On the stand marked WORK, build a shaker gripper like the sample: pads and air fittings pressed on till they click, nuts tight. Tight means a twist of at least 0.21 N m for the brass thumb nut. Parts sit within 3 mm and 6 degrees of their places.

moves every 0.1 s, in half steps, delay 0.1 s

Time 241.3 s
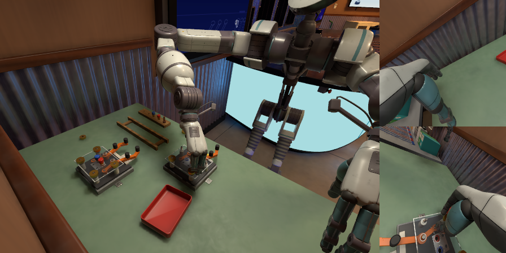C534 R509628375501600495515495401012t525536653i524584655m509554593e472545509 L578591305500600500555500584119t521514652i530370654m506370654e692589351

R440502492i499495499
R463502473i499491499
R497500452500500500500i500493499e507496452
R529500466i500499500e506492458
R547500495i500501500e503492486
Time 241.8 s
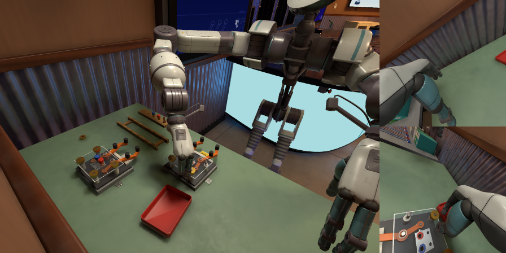C534 R500629369501600495515495401012t522535653i523581655m509554593e472545505 L577591306500600500555500584119t521514652i530370654m506370654e692589351

R553502509
R555498509t508502501
R540502532t513507501
R511500548t514511500
R476500531t504505500
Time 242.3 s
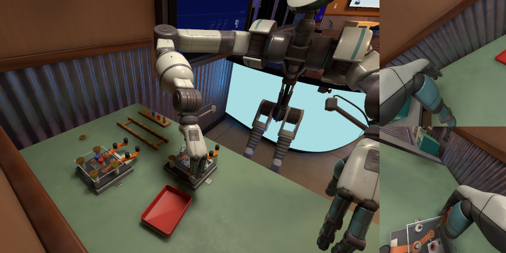C534 R511628372501600496515496401016t520531654i523581655m509554593e472544504 L577591306500600500555500584119t521514652i530370654m506370654e692588351

R456500504t499501500
R444502493t497499500e500494502
R436504491
R461506472i499492499
R495500452t499499500i500494499
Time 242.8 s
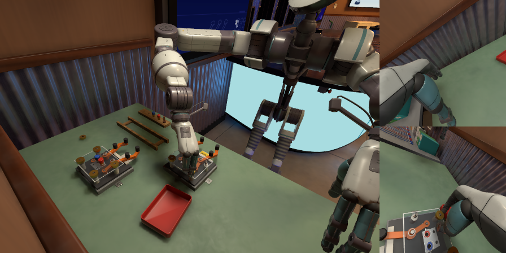C534 R500629373501600495515495401013t522535653i523584655m509554593e472545508 L578591305500600500555500584119t521514652i530370654m506370654e692589351

R529500466i500499500
R542500498
R528500519i500501500e497492512
R514500526t508501500
R506500520t510503500
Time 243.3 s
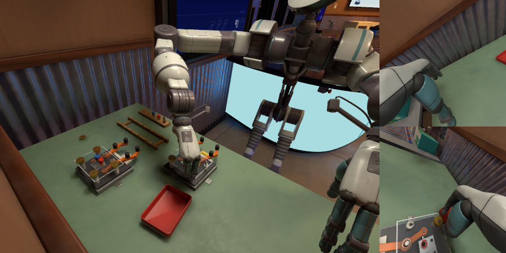C534 R505629370500600496515495401015t515532653i523581655m509554593e472544505 L578591305500600500555500584119t521514652i530370654m506370654e692589351

R503500507t508502500
Rt502501500
Rt499500500
Rt498500500
Rt498501500
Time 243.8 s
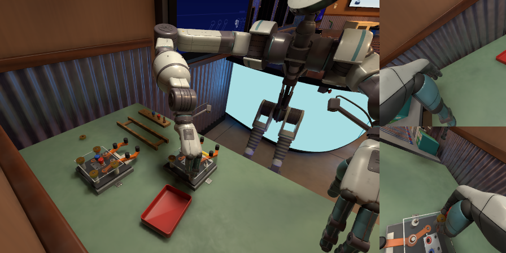C534 R506629372501600495515495401014t523533653i523582655m509554593e472544506 L578591305500600500555500584119t521514652i530370654m506370654e692589351

Rt498501500
R498500500
hold
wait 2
Rt500497500i499503500
R500498500t500494500i499506500
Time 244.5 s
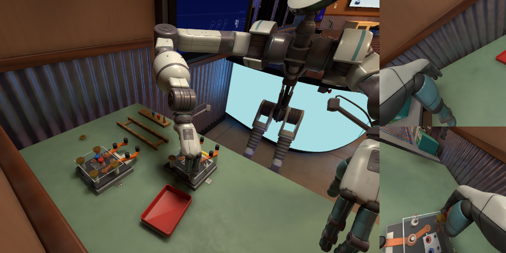C534 R505628372501600495515495401014t521534653i523582655m509554593e472544506 L578591305500600500555500584119t521514652i530370654m506370654e692589351

hold
R500496500
R500486500
R499470504
R498456524500496500500
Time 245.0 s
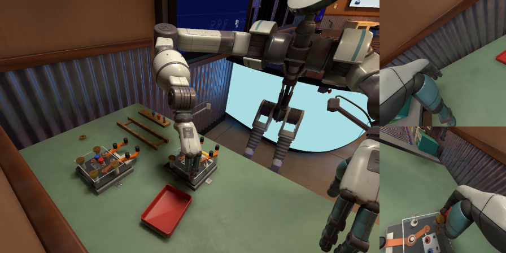C534 R505625372501600495515495401022t521528653i522588655m509554593e472543507 L578591305500600500555500584119t521514652i530370654m506370654e692589351

R497454549502494500500
R492474584502490500500e497490583
R488498610502486499500e498502604
R487512624502486499500e502512620
R488522627504488499500e508522621
